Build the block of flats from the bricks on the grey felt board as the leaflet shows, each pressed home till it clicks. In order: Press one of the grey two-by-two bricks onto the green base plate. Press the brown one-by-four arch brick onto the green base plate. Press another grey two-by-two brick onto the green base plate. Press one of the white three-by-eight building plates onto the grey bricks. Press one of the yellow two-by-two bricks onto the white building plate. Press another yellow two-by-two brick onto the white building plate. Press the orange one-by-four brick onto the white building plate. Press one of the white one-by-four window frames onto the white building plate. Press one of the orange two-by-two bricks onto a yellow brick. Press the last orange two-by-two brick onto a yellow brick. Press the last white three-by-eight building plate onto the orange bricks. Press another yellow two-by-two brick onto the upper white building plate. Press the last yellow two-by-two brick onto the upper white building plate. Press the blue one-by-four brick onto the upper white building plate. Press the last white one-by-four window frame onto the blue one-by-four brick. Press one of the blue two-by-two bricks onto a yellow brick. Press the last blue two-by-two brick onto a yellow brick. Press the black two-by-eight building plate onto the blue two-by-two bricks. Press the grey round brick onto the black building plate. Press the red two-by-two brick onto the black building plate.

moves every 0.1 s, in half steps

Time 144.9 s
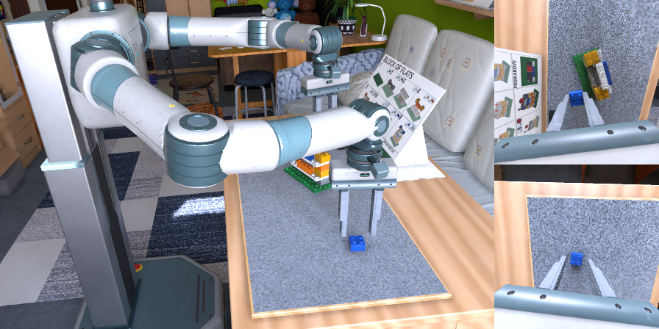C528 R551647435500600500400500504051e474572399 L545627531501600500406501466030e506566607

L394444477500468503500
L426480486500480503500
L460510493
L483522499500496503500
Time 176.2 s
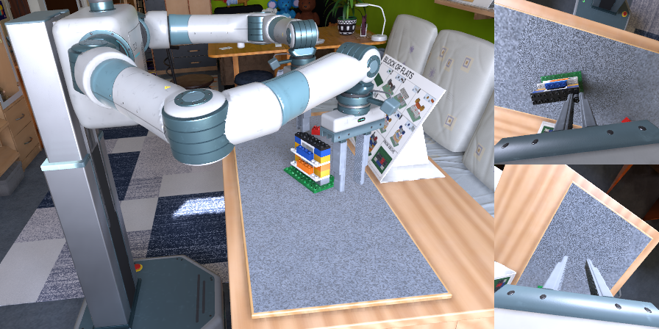C528 R547622445500600500412500452043e476562399 L532623530501600500452500588014e506563611

hold
hold
L497506500
L496506502
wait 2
L495504503
L496504505
L497504503
L500506503
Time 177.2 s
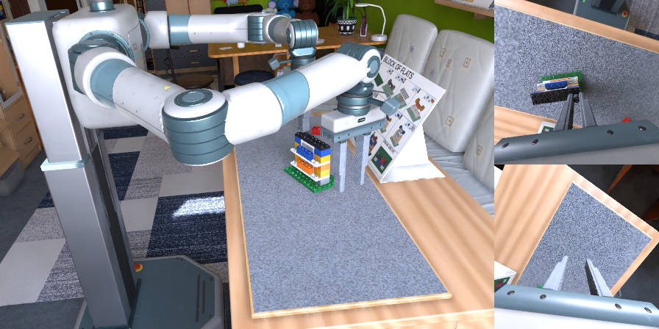C528 R547622445500600500412500452043e476562399 L532623530500600500452500588014e506564611

hold
L499504502
L498504499
hold
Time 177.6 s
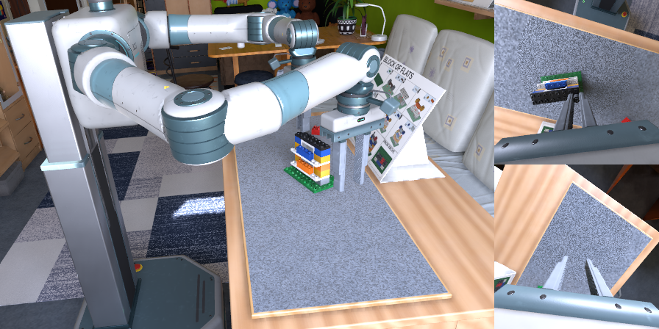C528 R547622445500600500412500452043e476562399 L532623530500600500452500588014e506564611

L498506499
hold
L496504499
L493504499
hold
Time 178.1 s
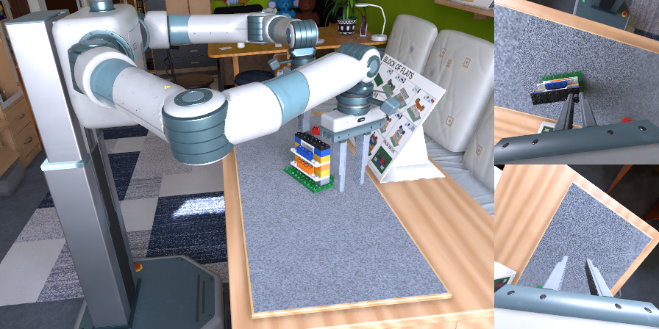C528 R548622445500600500412500452043e476562399 L532623530501600500452500588014e506563611

L493506502
L495504503
L495504506
hold
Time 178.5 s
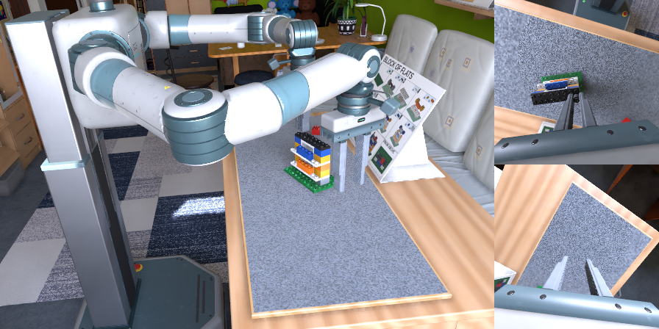C528 R547622445500600500412500452043e476562399 L532623530501600500452500588014e506563611

L495506509
L498506509
L501504508
L502506507
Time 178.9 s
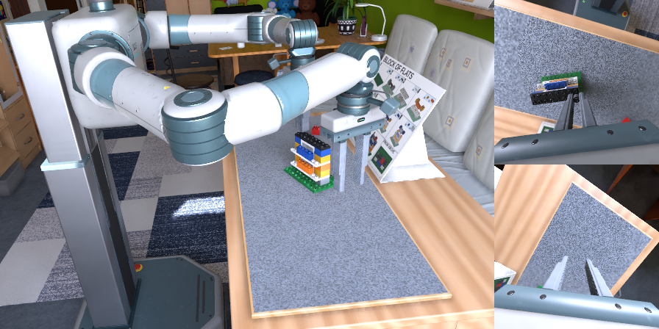C528 R547622445500600500412500452043e476562399 L532623531500600500452501588014e505564612

hold
L503504505
L506504502
L504506501
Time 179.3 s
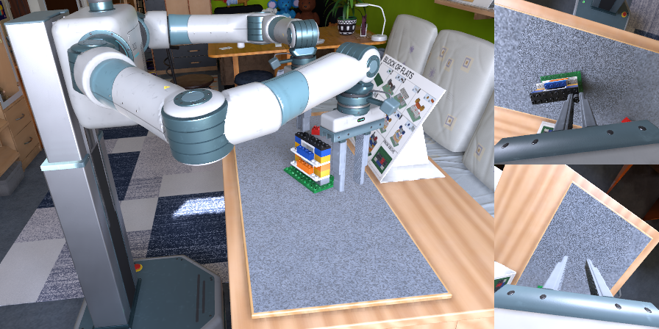C528 R547622445500600500412500452043e476562399 L532623531500600500453500588014e505564612

L504506498
L501504498
L499504494
hold
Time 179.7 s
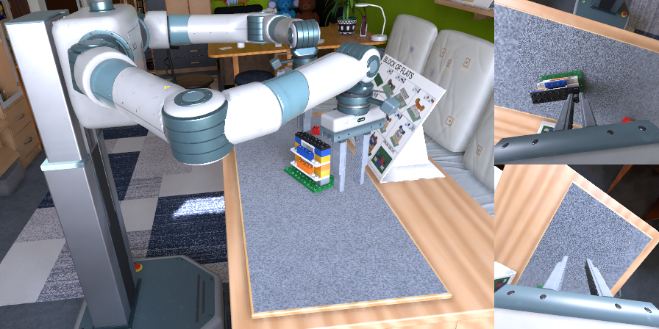C528 R547622445500600500412500452043e476562399 L533623530500600500452500588014e506563611

L495506493
L493504496
L491504495
L490504497
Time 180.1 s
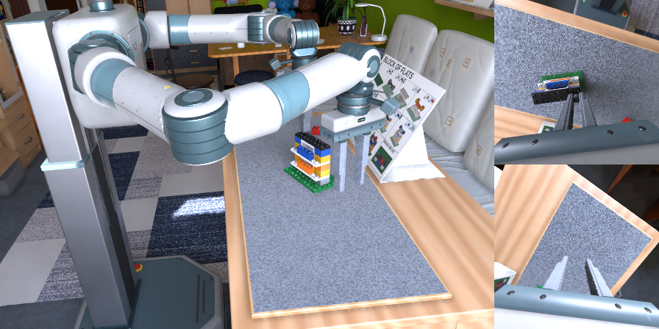C528 R548622445500600500412500452043e476562399 L532623530500600500452500588014e506563610

L488504498
hold
L492506504
L493506505
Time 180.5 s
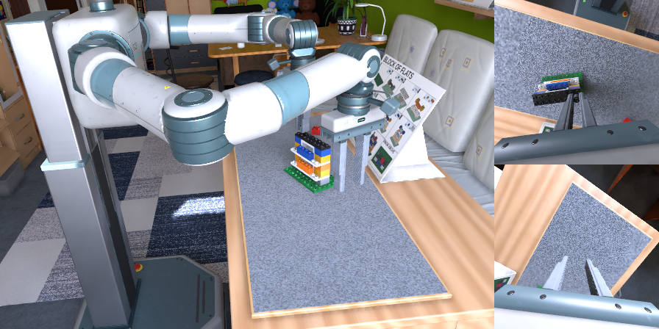C528 R547622445500600500412500452043e476562399 L532623529501600500452500588014e506563610

L492504506
L492504506
L492506509
hold
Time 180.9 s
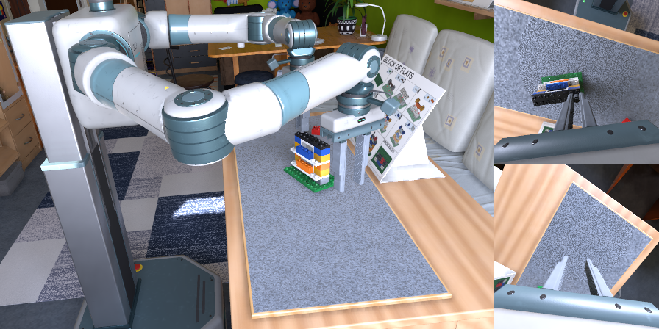C528 R547622445500600500412500452043e476562399 L531623530501600500452501588014e506563611

L495506509
L495506509
L495504509
L498506509
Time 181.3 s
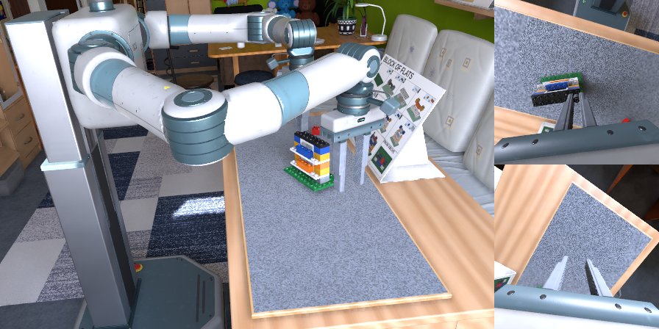C528 R547622445500600500412500452043e476562399 L531623530501600500453501588014e505563612

L500506510
L501506508
L502504507
L499504504
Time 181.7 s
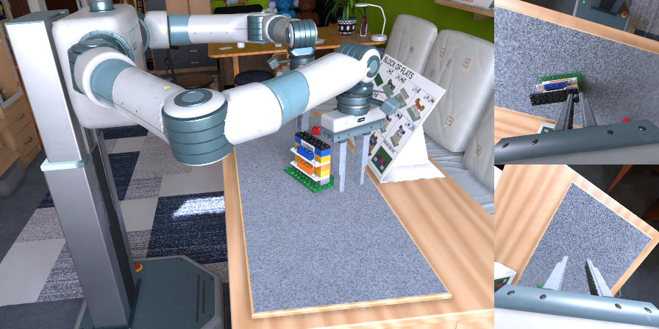C528 R547622445500600500412500452043e476562399 L531623531500600499452500588014e505564612

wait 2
L497506503
hold
L499504504
L503504505
L505504504
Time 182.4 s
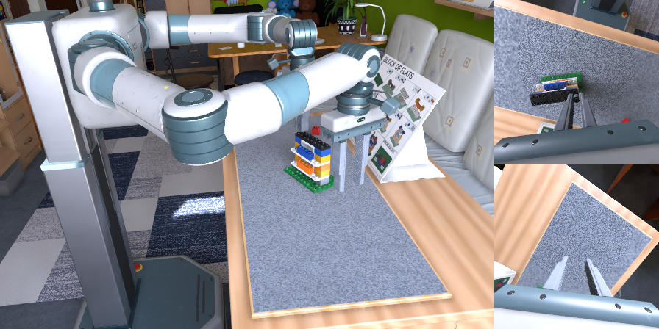C528 R547622445500600500412500452043e476562399 L531623531500600500452500588014e505564612

L507506504
hold
L506504502
L499504504
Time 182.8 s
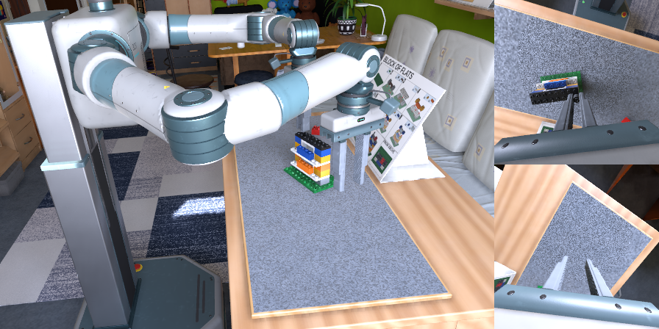C528 R547622445500600500412500452043e476562399 L532623531500600500453500588014e505564612

hold
hold
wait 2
L497506503
L499504502
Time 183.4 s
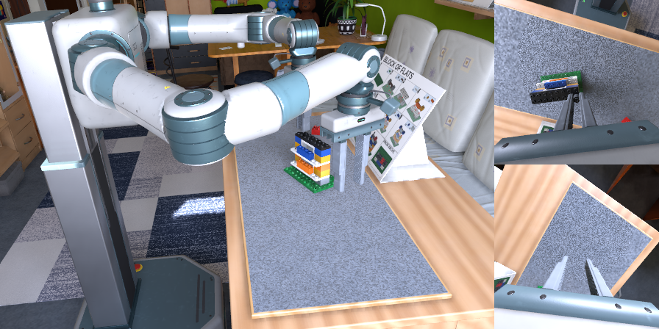C528 R547622445500600500412500452043e476562399 L532623531500600500452500588014e505563612

L500504500
L501506498
L501506496
L501504496
